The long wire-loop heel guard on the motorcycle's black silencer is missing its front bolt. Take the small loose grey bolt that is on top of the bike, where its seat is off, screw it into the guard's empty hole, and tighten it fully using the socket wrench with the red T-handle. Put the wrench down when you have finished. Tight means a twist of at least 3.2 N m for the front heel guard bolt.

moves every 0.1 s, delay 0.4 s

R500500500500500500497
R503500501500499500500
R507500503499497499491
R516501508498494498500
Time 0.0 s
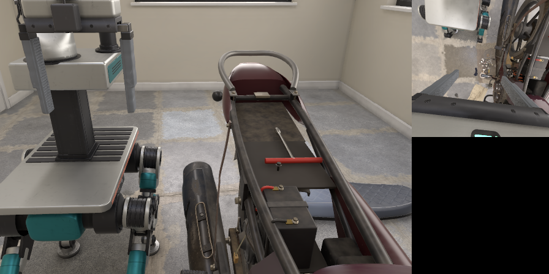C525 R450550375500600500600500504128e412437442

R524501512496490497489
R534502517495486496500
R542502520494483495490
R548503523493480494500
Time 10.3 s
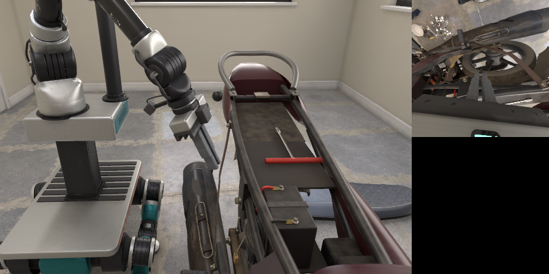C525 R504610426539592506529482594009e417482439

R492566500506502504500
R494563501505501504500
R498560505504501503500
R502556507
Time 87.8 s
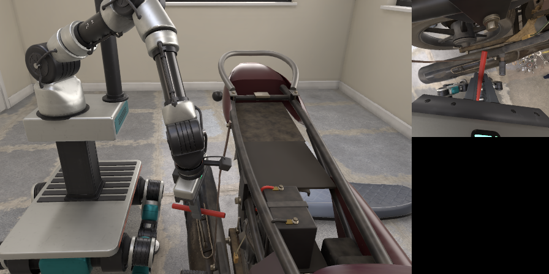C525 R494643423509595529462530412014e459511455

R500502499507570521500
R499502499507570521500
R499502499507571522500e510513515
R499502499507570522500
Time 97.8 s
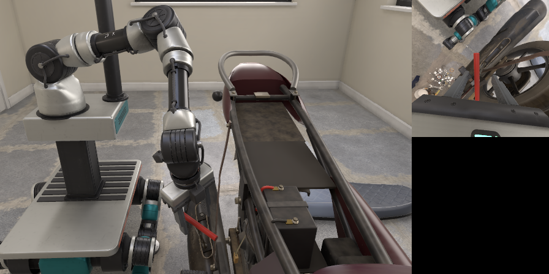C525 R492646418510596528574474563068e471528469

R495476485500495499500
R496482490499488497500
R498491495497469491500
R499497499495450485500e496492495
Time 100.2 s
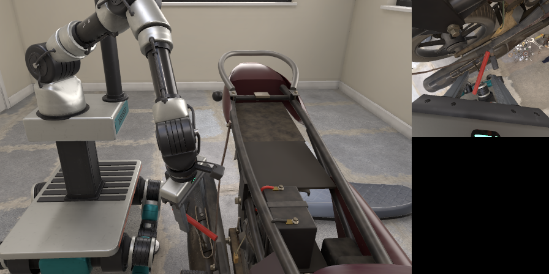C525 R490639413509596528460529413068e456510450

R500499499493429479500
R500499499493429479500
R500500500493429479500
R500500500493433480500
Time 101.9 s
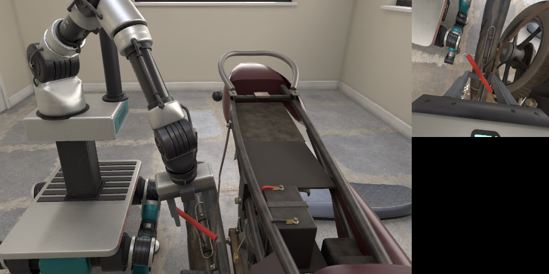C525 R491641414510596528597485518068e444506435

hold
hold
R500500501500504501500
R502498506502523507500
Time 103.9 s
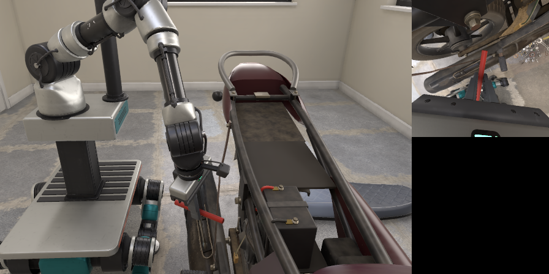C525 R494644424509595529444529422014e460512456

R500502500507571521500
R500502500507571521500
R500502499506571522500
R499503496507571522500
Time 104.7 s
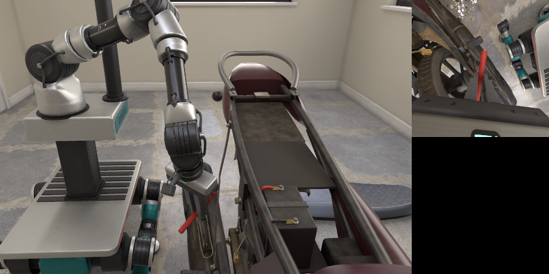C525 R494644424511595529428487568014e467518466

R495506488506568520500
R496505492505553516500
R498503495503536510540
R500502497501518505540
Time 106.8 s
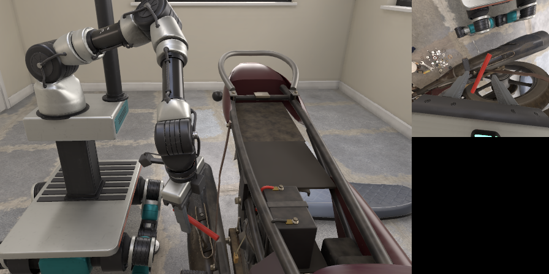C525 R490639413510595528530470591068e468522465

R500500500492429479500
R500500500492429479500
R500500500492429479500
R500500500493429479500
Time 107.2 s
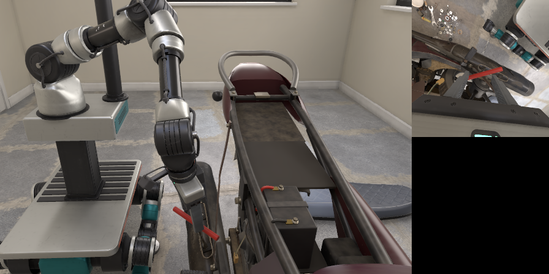C525 R490639413510595528447481583068e465518461

R500500500493429479500
R500500500493429479500e490491488
R500499500492429479500
R500500500492429479500
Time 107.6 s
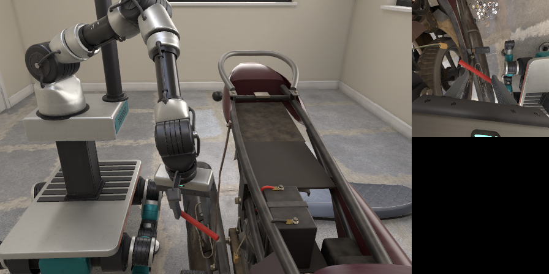C525 R490639413510595528401506516068e462514457

R500500500492429479500
R500500500493429479500
R500500500493429479500
R500500500493429479500
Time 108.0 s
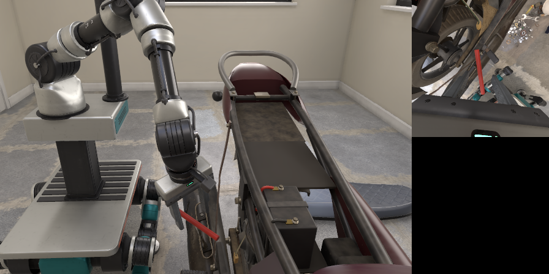C525 R490639413510595529426526438068e458511452

R500499500493429479500
R500500500493429479500
R500500499493429479500e489497489
R500500500493429479500
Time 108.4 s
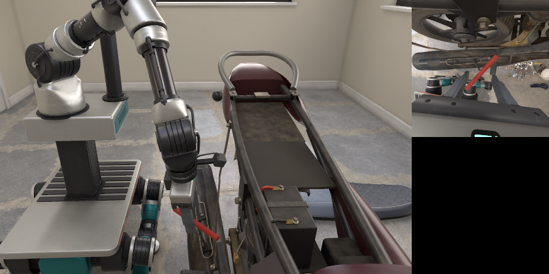C525 R490639413509595528504528404068e454508447

R501500500492429479500
R500499500493433480500
R500499500495452486500
R500500500497474493500
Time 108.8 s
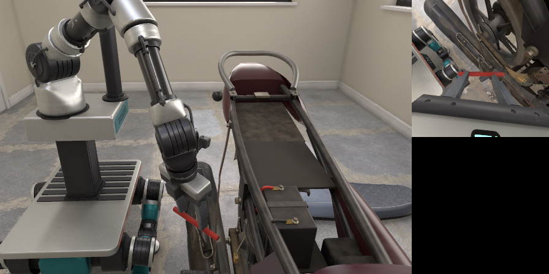C525 R490639413509595528578510439068e448506441

hold
hold
hold
R502511502
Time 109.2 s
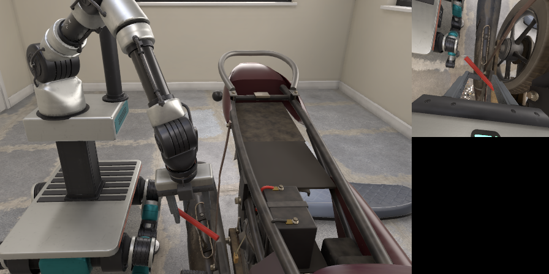C525 R490639413510596528599487511068e444505437

R505522505
R505526506
R504521505500500500460
R502512503500500500460
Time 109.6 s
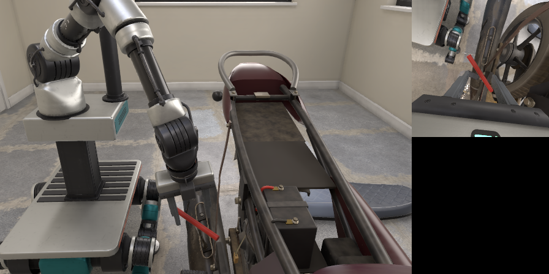C525 R491639413509596527597485519068e444505436

R501506502500500499460
R500502501500500499460
hold
hold
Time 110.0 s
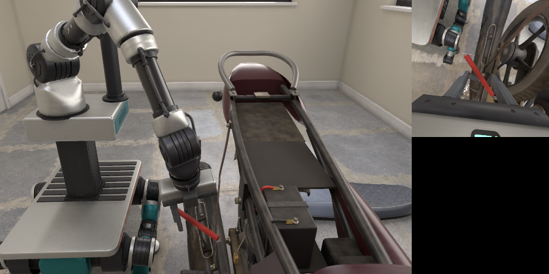C525 R492646415509596528597485518062e446510435

R500500501501504502500
R501498505503523507500
R503496511505545514500
R505494515507562518500
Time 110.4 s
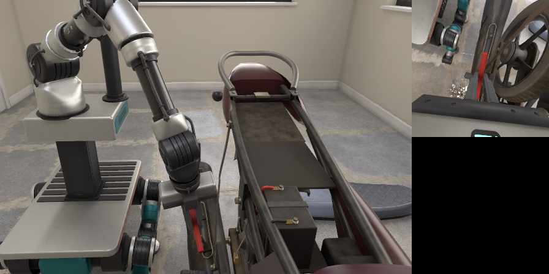C525 R492647415510596528597485519014e446510434

R506494517507570520500
R505495517508572520500
R505496518508572520500
R504498513508571520500
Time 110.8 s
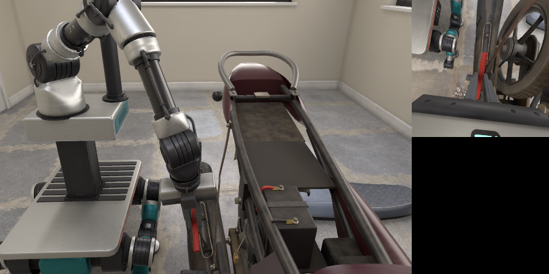C525 R492647416509596528600492497014e448510437

R502499508508571520500
R501501503508571520500
R501501501508572520500
R501501500507572520500
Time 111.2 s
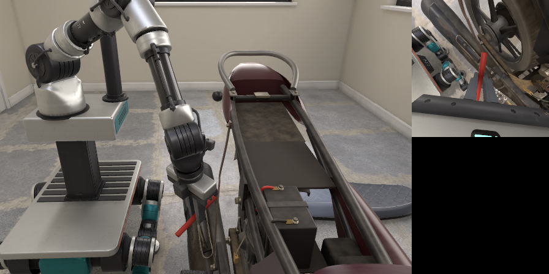C525 R493645421509596527565515426014e454509447

R501502500507571520500e514511519
R501502500506571521500
R501502500507571521500
R501502500507571521500
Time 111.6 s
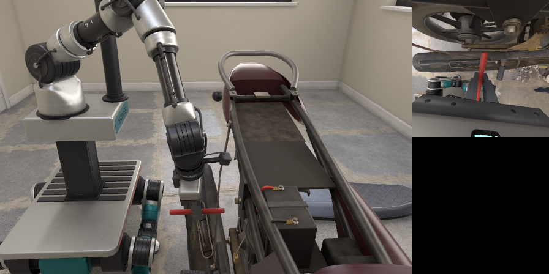C525 R494644423509595529485530406014e459511454

R500502500507571521500
R500502500506571521500
R500502500506571522500
R500502499507571522500
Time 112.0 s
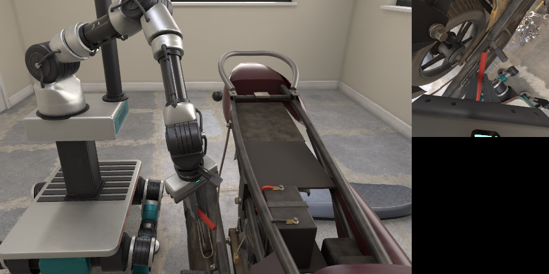C525 R494644424509595529415523452014e463514460

R500502498507571522500e509514514
R499503496507571522500
R497504493507571522500
R496505490507571522500
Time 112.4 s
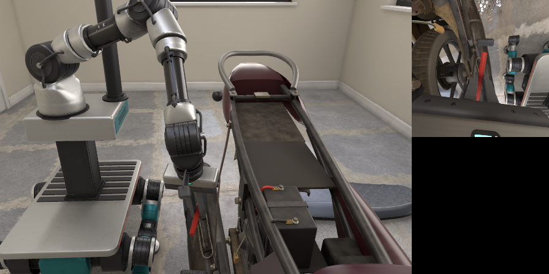C525 R494644424510595529406500533014e466517465

R495506489507571522500
R496506489507571522500e507519503
R496506489506569521500
R497505491505554516500
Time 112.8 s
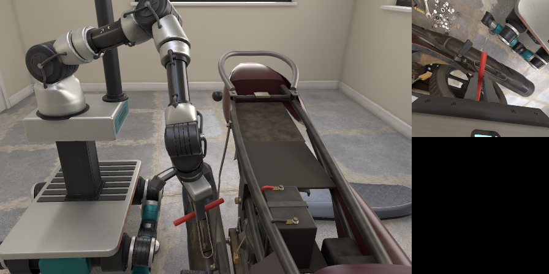C525 R494645423510595529463477590014e468521468

R499504494503536510540
R499503496501519505540
R499501499500508502540
R500500500500502500524
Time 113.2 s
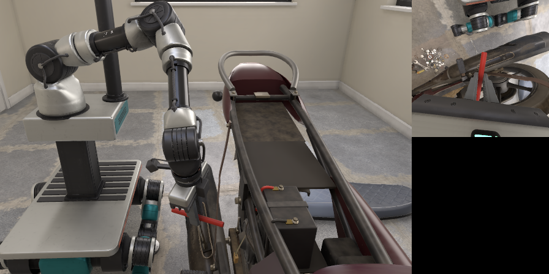C525 R492646419509595529546470584014e470527469

hold
R500500500500500500500
R499498498
R497489492
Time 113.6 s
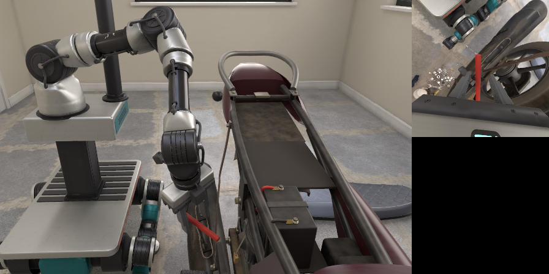C525 R492647418509595528573474563062e471529469

R495479485500499500500
R495477485499495498500
R496482490498488496500
R498490496497469491500
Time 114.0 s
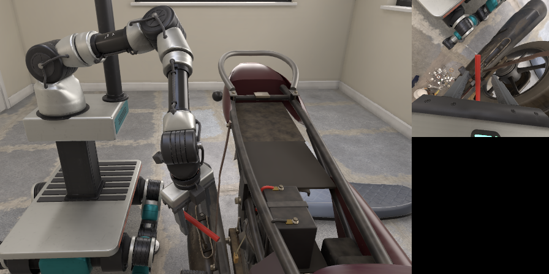C525 R492647418510595528573474563068e471529469

R499496498495450486500
R500499499494436481500e495492492
R500500500493431480500
R500500500492429479500
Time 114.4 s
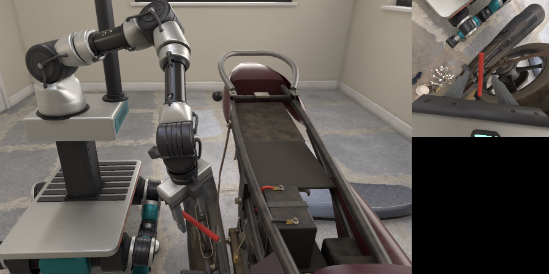C525 R491640414510596528569473567068e469525467

R501500500492429479500
R500500500492429479500
R500500500493429479500
R500499500493429479500
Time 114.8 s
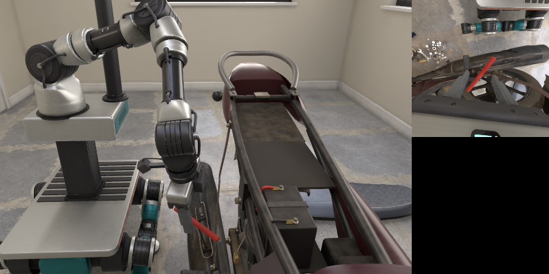C525 R490639413510595528510471595068e468522464

R500500500493429479500
R500500500492429479500e492490490
R500500500492429479500
R500500500492429479500
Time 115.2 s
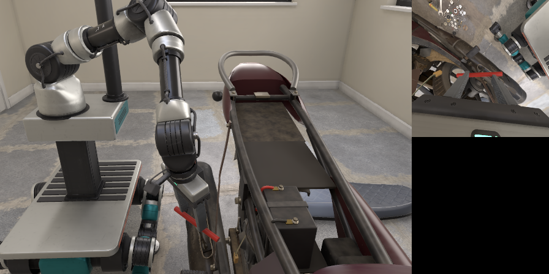C525 R491639413510595528431486571068e465518461

R500500500493429479500
R500500500493428479500
R500499500493429479500
R500500500492429479500
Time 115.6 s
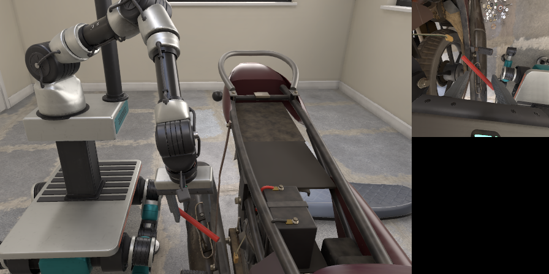C525 R490639413510595528401511496068e462514457

R500500500493429479500
R500500500493429479500
R500500499493429479500
R500499500493429479500
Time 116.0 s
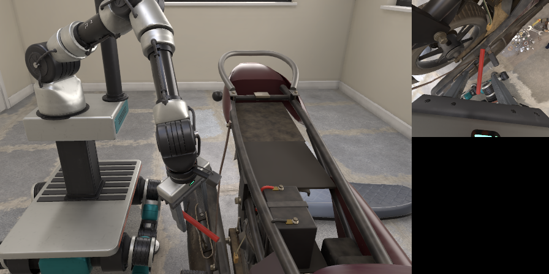C525 R490639413509595528442528424068e458511451

R500500500493429479500
R500500500493429479500
R500500500493429479500
R500499500493429479500
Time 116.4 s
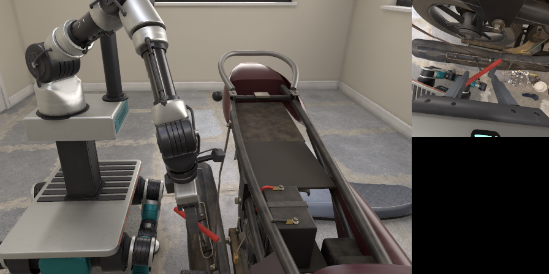C525 R490639413509595528524525406068e453508446

R500500500493433480500
R500500500495452486500
R500500500497474492500
hold
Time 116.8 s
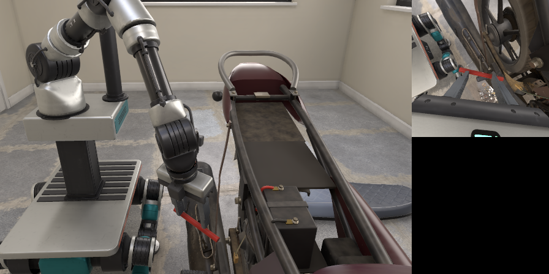C525 R490639413509596528590504456068e447506439

hold
hold
hold
R503512501
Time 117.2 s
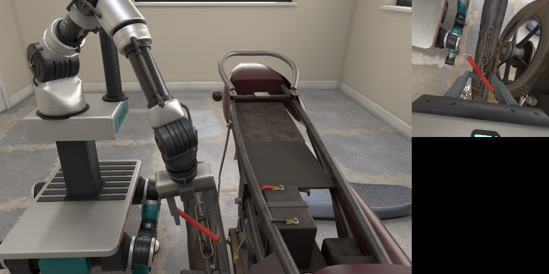C525 R491639413510596528598485516068e443505435

R506523502
R507527504
R505521504500500500460
R502512503500500500460
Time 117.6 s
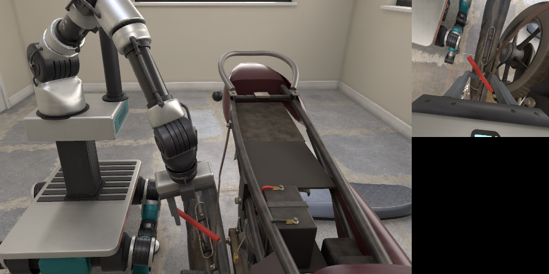C525 R491639413510596528597485518068e442505434

R501506501500500500460
R500502500500500500463
hold
hold
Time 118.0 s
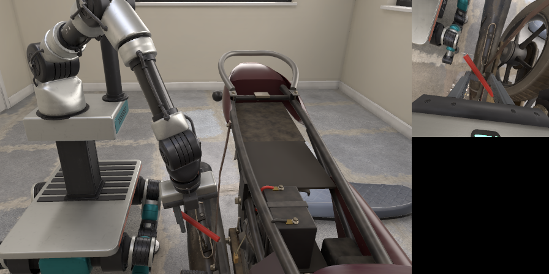C525 R492647414510596528597485518047e445510433

R500500502500504501500
R501498506503523507500
R503496512505545513500
R504494516507562518500
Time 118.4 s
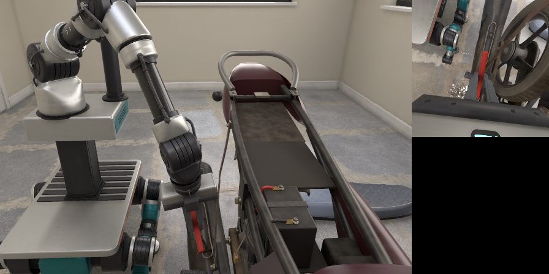C525 R492648414510596528597485518014e446511433

R504494518507569520500
R504495519508571520500
R504495519508572520500
R503497515508572520500
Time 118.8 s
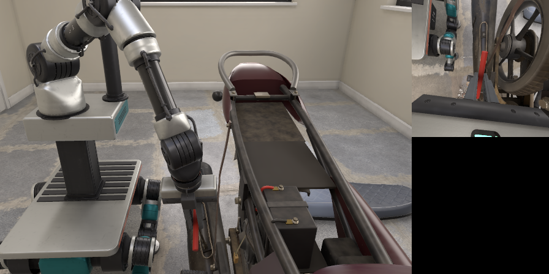C525 R493647416509596528599494488014e447511435

R502499509508572520500
R501501504508571520500
R501501501508571520500
R501502500508571520500e515512519
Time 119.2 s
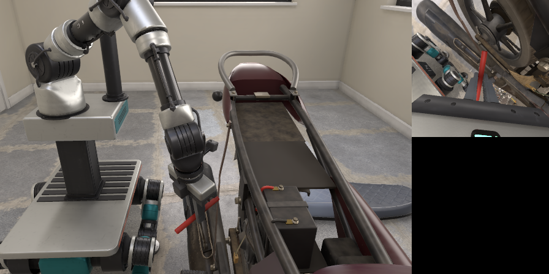C525 R494645422509596527557517420014e453508446

R501502500507572520500
R501502500507572521500
R501502500507571521500
R501502500507571521500
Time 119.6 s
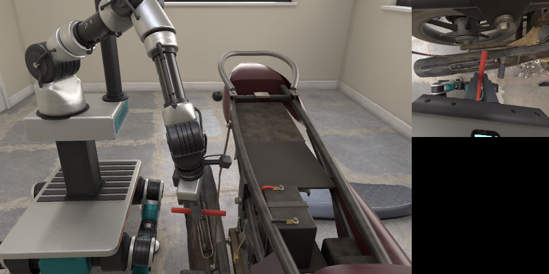C525 R494644424509595528475530408014e458510453

R500502500506571521500
R500502500506571521500
R500502500506571521500
R500502499507571522500
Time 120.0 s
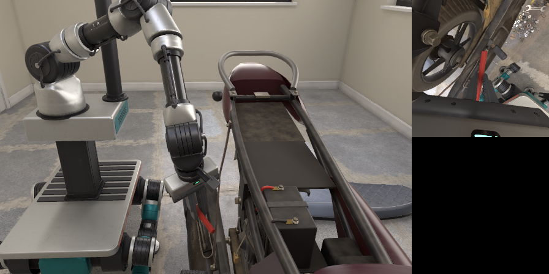C525 R494644423510595529410521461014e462514459

R500502499507571522500
R498503496507571522500e509515513
R497504493507571522500e509517510
R496506490507571522500e508518507
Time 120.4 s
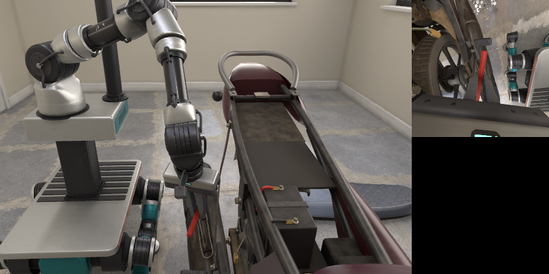C525 R494644424511595529409498541014e465517464

R495506489507571522500e507517504
R496506489507571522500e506517502
R496506489507569521500e505515501
R497505492505554516500e504512501
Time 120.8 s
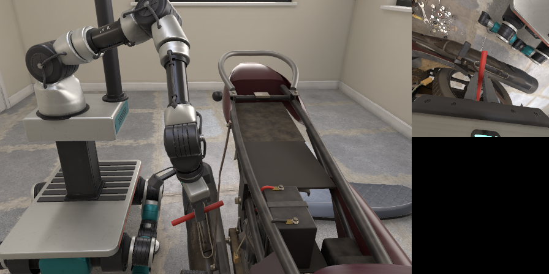C525 R494645422511595529471475593014e468521467

R499503495503537510540
R500502498501519505540
R500501499500508502540
R499500500500502500524
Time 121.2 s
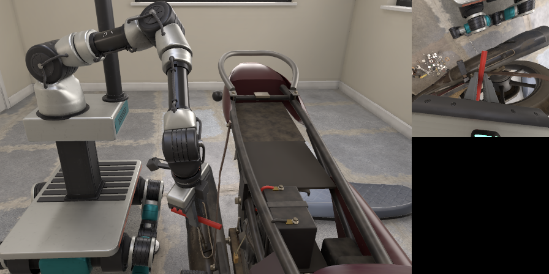C525 R492646419509595528553471580014e470526468

R500500500
hold
R500498498
R497489492
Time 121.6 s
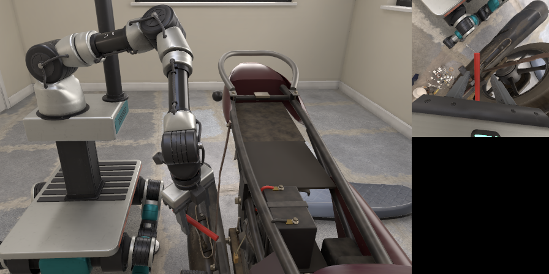C525 R492647418509596528572474565068e471528468

R495479485
R495477485499496499500
R497482490499488497500
R498491496497469491500
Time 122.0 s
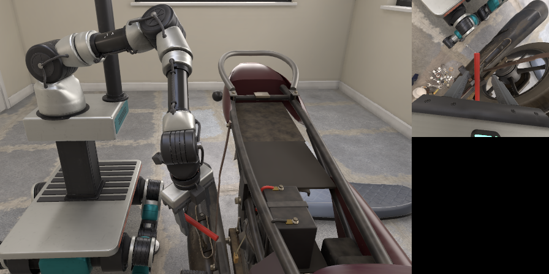C525 R492647418510595528572474565068e470528468

R499496498495450485500
R500499500493436481500e495491493
R500500500493430480500
R500500500492429480500
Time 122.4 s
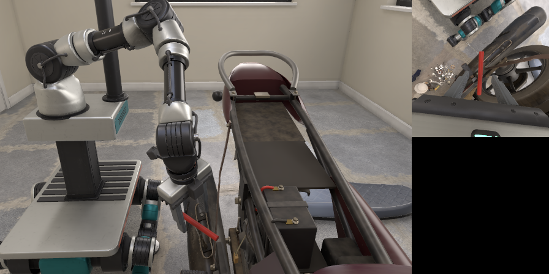C525 R491640414510596528566473570068e469525466

R500500500492429479500
R500500500492429479500
R500500500493429479500
R500500500492429479500
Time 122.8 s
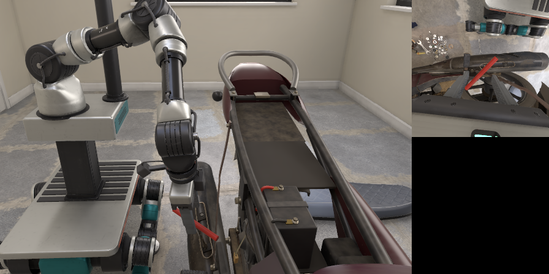C525 R491640413510595528497472596068e467521464

R500500500493429479500e491490489
R500499500492429479500
R500500500492429479500
R500499500492429479500
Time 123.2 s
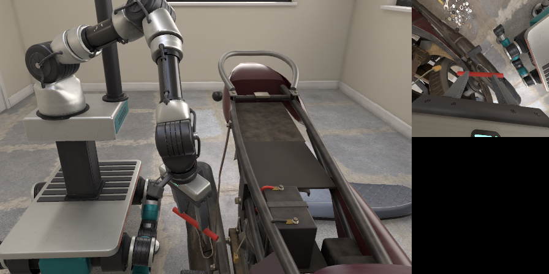C525 R490640413510595528422490562068e464517460

R500500500493429479500
R500500500493429479500
R500500500493429479500
R500500500492429479500
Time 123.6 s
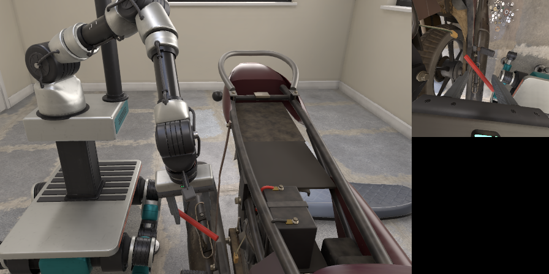C525 R491639413510595528403515483068e461514456

R500499500492429479500
R500500500492429479500
R500500500493429479500
R500500500493429479500
